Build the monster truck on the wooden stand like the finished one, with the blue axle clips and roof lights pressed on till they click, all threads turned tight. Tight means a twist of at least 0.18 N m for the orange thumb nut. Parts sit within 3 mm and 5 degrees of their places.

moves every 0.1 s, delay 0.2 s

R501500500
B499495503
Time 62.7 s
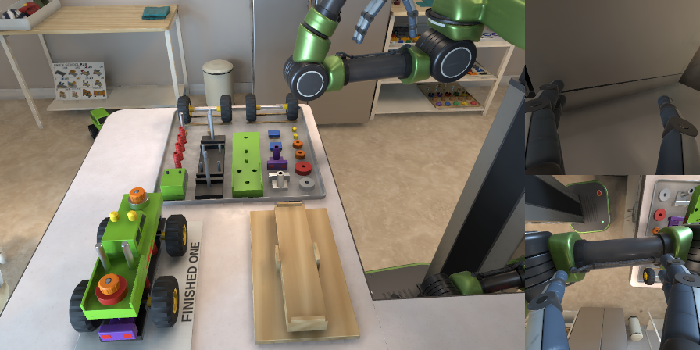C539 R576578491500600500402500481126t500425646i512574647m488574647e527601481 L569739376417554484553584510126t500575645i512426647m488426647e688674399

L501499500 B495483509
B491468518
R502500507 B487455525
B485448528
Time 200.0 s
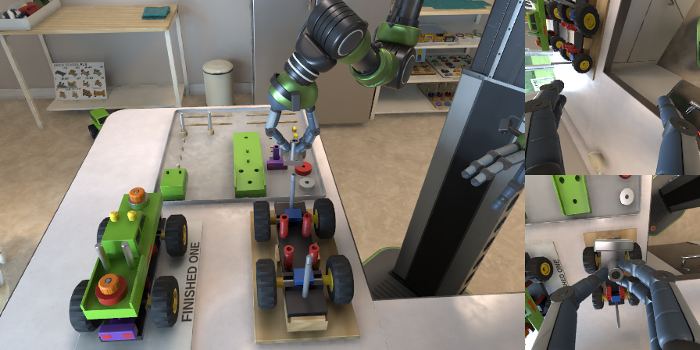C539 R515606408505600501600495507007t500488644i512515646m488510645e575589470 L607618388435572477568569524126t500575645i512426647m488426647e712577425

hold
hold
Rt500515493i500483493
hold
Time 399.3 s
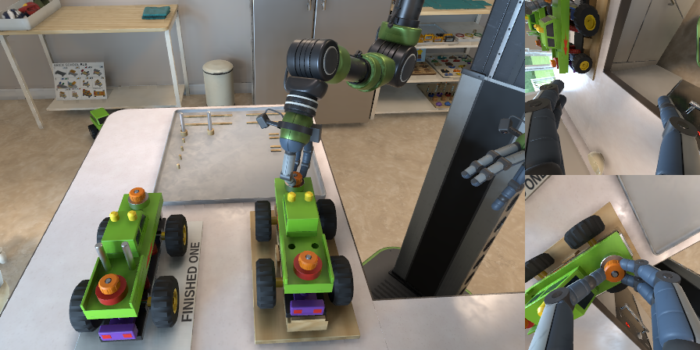C539 R516622405501600504544496590017t500484643i512518645m488518645e579592480 L607618389435572477568569524126t500575645i512426647m488426647e712577425

hold
R502498502t500528485i500475489m500475489
R501496502t500510496i500491497m500491497
R501495501t500499500i500501500m500501500
R501496501t500499500i500502500m500502500
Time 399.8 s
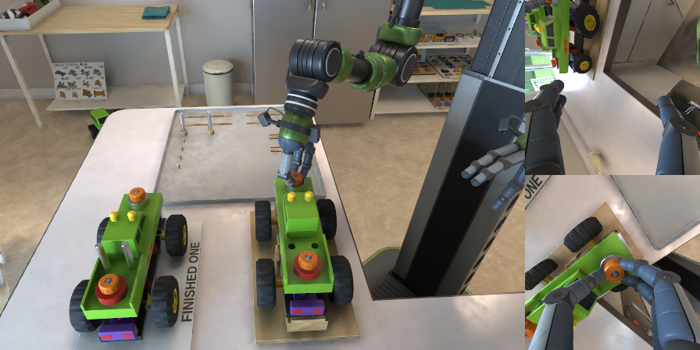C539 R516622405502600503550496587017t500484643i512518645m488518645e579592480 L607618389435572477568569524126t500575645i512426647m488426647e712577425

Rt500498500i500503500m500503500
R501498501500497501500
R502499501501476500500
R502500501501453500500t500500499
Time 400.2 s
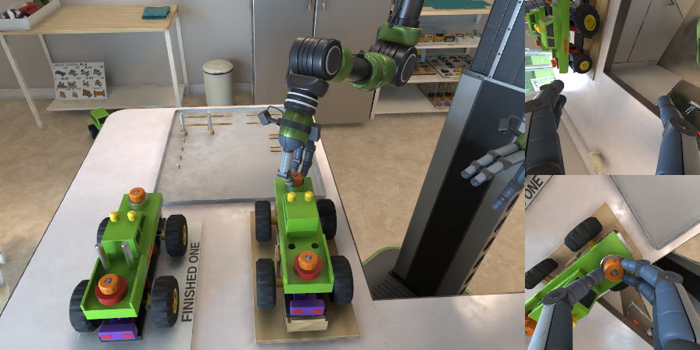C539 R516621405502600503549497587023t500480644i512521646m488521646e579592480 L607618389435572477568569524126t500575645i512426647m488426647e712577425

R502500501500436500500
R501499500499434500500t500496502i500498501m500498501
R501499500499450499500t500501501i500498500m500498500
R500498500499471499500t500516495i500487496m500487496
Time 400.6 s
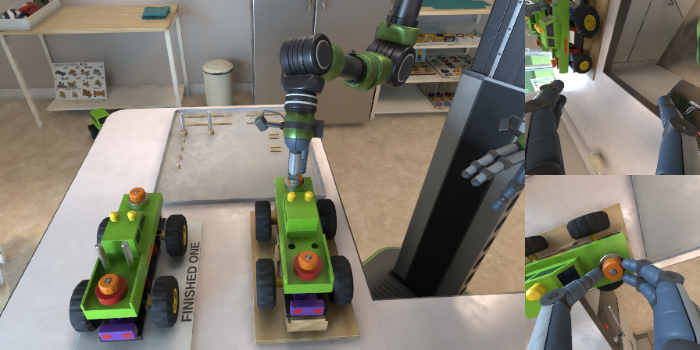C539 R517621406500600505507495600026t500479643i512522646m488521646e577591478 L607618389434572477568569524126t500575645i512426647m488426647e712577425

Rt500532483i500475489m500475489
Rt500536477i500469485m500469484
Rt500529483i500474488m500474488
Rt500525487i500476490m500476490
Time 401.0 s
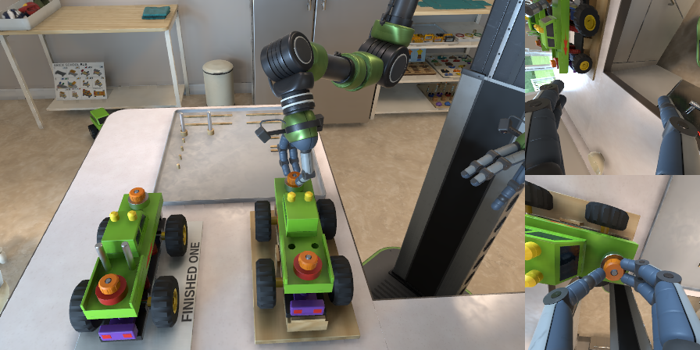C539 R517621406499600503462496593019t500483643i512519645m488518645e572590475 L607618389435572477568569524126t500575645i512426647m488426647e712577425

Rt500520491i500481493m500481493
Rt500518493i500482494m500483494
Rt500518493i500483494
Rt500517493i500484494m500484494
R501497500t500517493m500485494
Rt500515494i500486495m500486495
Ri500487495m500487495
Rt500514495i500487496
